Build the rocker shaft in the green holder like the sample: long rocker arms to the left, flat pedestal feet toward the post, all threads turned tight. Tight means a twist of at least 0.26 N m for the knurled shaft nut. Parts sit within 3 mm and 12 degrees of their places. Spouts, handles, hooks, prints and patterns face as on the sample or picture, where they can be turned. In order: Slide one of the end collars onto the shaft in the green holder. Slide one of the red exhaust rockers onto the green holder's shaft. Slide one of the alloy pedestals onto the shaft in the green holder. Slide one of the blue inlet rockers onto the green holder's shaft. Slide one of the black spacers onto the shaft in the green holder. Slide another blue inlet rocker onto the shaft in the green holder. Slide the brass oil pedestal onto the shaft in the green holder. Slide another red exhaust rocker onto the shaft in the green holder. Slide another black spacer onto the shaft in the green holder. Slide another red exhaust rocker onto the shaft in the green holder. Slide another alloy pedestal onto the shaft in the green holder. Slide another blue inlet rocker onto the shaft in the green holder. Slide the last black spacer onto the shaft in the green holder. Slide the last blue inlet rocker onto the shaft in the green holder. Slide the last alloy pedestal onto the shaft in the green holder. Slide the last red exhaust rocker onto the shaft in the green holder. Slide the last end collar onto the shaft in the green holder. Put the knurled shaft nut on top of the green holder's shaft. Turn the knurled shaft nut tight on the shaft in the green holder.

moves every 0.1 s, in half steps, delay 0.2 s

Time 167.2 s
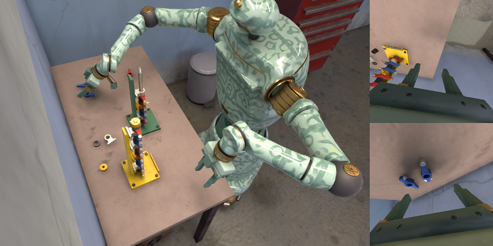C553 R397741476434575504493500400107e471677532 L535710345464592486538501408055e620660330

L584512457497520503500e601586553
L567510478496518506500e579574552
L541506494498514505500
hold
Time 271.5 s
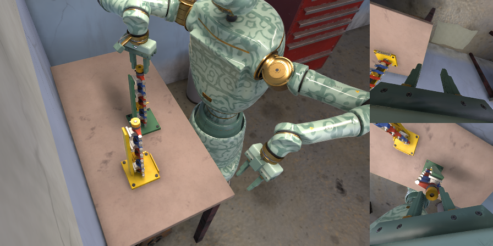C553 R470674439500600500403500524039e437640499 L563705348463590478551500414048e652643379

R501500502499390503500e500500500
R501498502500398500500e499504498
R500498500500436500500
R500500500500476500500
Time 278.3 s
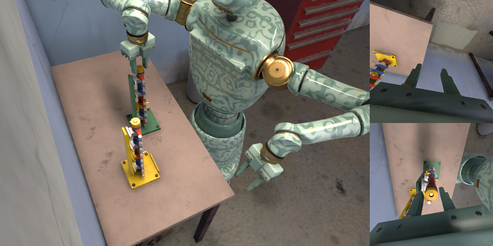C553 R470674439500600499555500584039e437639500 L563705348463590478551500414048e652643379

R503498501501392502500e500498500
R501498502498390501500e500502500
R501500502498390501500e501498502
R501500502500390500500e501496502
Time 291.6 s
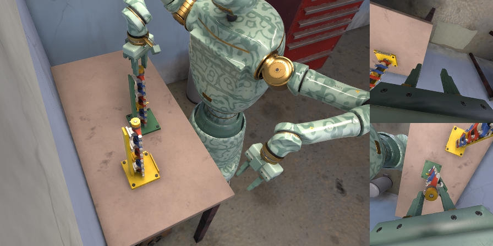C553 R469675439500600500453500412039e454605508 L563705348463590478551500414048e652643379

R501500502500392500500
R501500502498392501500
R500498500498394501500
R500498500501394502500
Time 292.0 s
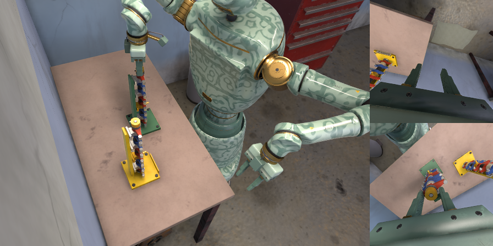C553 R469675439500600500527500404039e447614507 L563705348463590478551500414048e652643379

R501500502501394502500
R501500502500394500500e475550489
R501500502500392500500
R500500500501392502500
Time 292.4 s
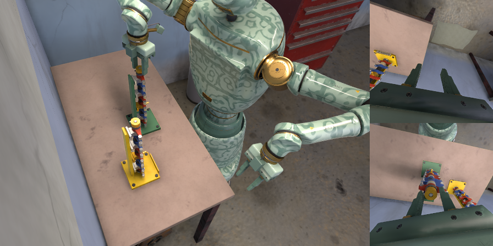C553 R470674439500600500592500461039e442624506 L563705348463590478551500414048e652643379

R500500500499394503500
R501500502500394500500
R501500502500394500500
R500500500501392502500e491544480
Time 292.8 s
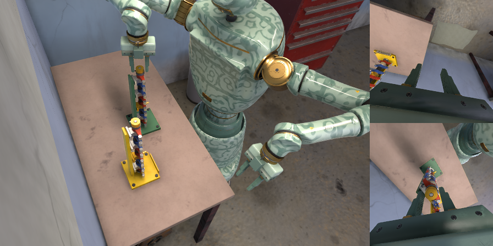C553 R469674439500600500592500540039e438633503 L563705348463590478551500414048e652643379

R502500499499392503500
R503500501498394501500e496524491
R501500502501394502500e499502498
R500498500501394502500e501498497
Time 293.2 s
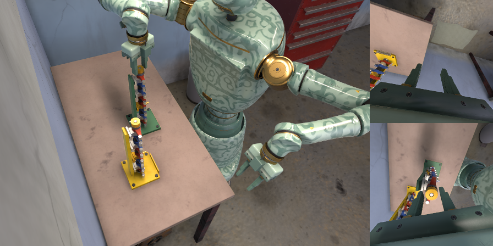C553 R470675439500600500535500594039e437641500 L563706348463590478551500414048e652643379

R500498500500394500500e500500500
R501500502498392501500e499502503
R501500502498392501500e499500503
R501498502501394502500e500498500
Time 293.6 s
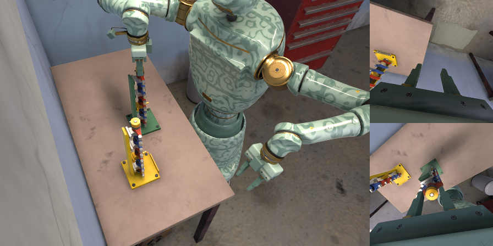C553 R470675439500600500467500594039e437640500 L563705348463590478551500414048e652643379

R503498501501394502500e500498500
R502500499498392501500e500502500
R500500500498400501500e500502500
R501500502500436500500
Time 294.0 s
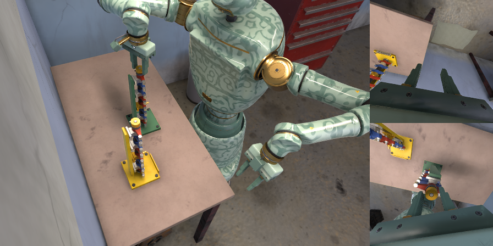C553 R470674439500600500409500542039e437640499 L563705348463590478551500414048e652643379

hold
hold
hold
R500498500500500500461
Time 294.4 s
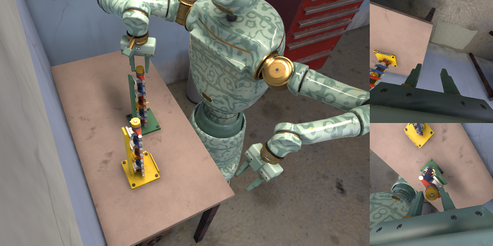C553 R470675439500600500400500504039e437641499 L563705348463590478551500414048e652643379

hold
R503498501
hold
R503498501500508500500
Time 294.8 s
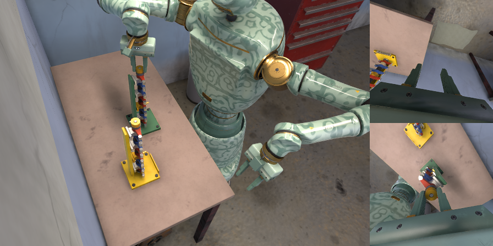C553 R469675439500600500400500504028e437641499 L563705348463590478551500414048e652643379

R503498501500544500500
R503498501500584500500
R503498501500602500500
R503500501499606498500
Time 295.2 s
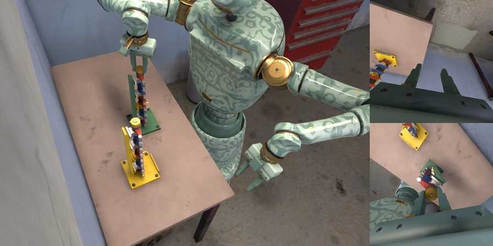C553 R469675439500600500410500544028e437637501 L563705348463590478551500414048e652643379

R503500501499608498500
R504500500499608498500
R504500500499606498500
R504500500499606498500
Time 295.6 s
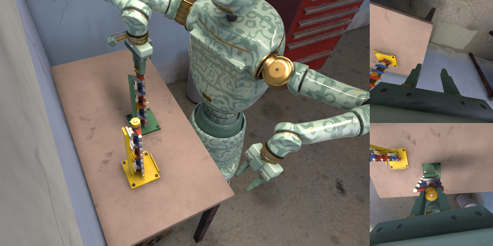C553 R469675439499600500459500591028e440628504 L563705348463590478551500414048e652643379

R504500500499608498500
R504500498498608496500
R504500498498608496500
R504500498499608498500
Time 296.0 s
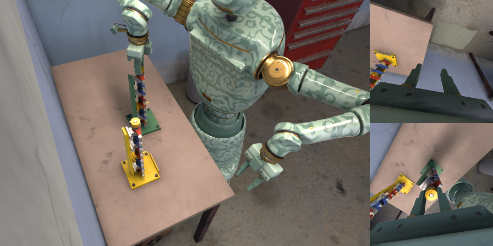C553 R469675439499600500535500593028e444619506 L563705348463590478551500414048e652643379

R504500498499606498500
R504500498499606498500
R504500498499608498500e521472503
R504500498499608498500e508490503
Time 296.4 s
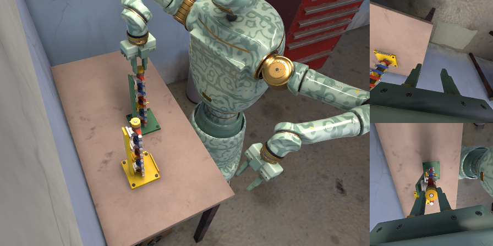C553 R469675439499600501595500532028e449611508 L563705348463590478551500414048e652643379

R503500497499608498500e499500503
R503500497497606499500e496504500
R503500497497606499500e498502501
R501500497497604499500e499500503
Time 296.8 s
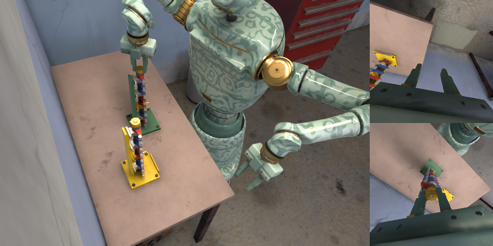C553 R469675439499600501593501464028e450610508 L563705348463590478551500414048e652643379

R501500497497586499500e499500503
R501500497497566499500e496504502
R501500497497558499500e496504502
R501500497497556499500e496504502
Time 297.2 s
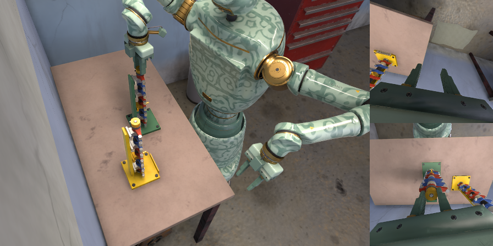C553 R469675439499600501554501416028e450609507 L563705348463590478551500414048e652643379

R501500497497556499500e497502503
R501500497497552499500
R502500499497536499500
hold
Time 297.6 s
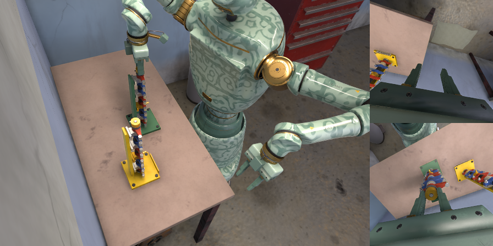C553 R469675439500600500519501402029e450609508 L563705348463590478551500414048e652643379

hold
hold
R502500499499504498531
hold
R502500499500504500500
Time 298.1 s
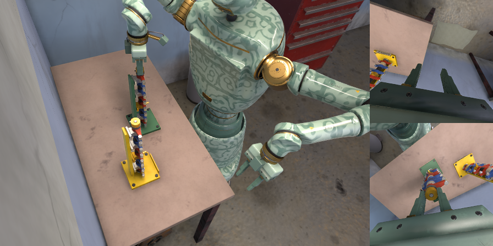C553 R469675439499600500514500401028e451609508 L563705348463590478551500414048e652643379

hold
R500484500e497504503
R499458503e498502505
R483444510500494500500e498498521
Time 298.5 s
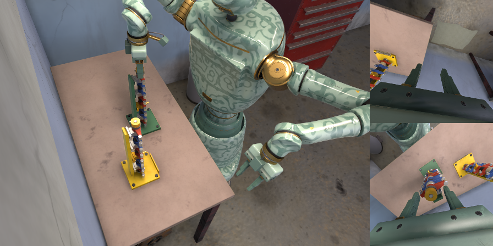C553 R470674439500600500512500401059e451609508 L563705348463590478551500414048e652643379

R456444524500482500500e493502534
R431456536500472500500
R413472544500468500500
R406482549501466502500
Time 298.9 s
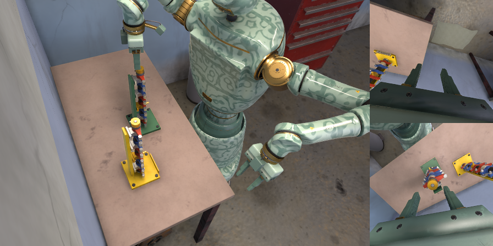C553 R461663443500600500523500403059e449610515 L563705348463590478551500414048e652643379

R406486549501464502500
R417488544501468502500
R434490534501476502500
R459494521501484502500
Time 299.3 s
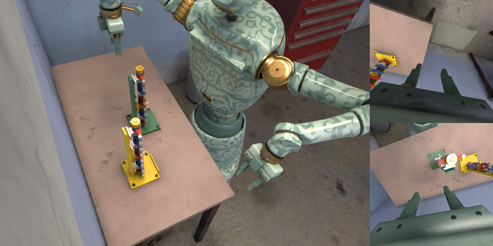C553 R443660452500600500544500410059e444617524 L563705348463590478551500414048e652643379

R483498510
hold
hold
hold
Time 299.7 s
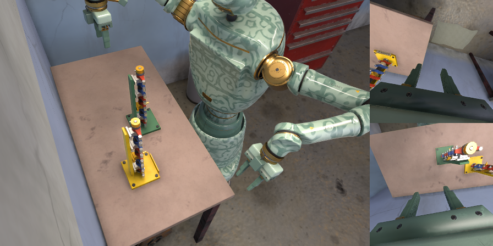C553 R436659456500600500553500415059e444619526 L563705348463590478551500414048e652643379

hold
hold
hold
hold
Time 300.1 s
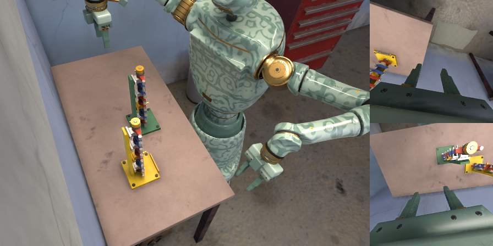C553 R436659456500600500553500415059e444619526 L563705348463590478551500414048e652643379

hold
hold
hold
hold
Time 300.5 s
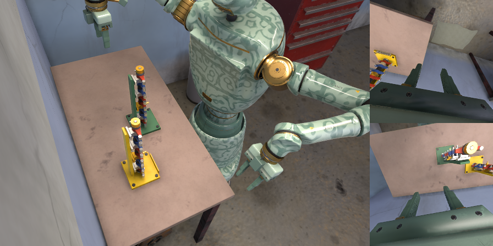C553 R436659456500600500553500415059e444619526 L563705348463590478551500414048e652643379

done
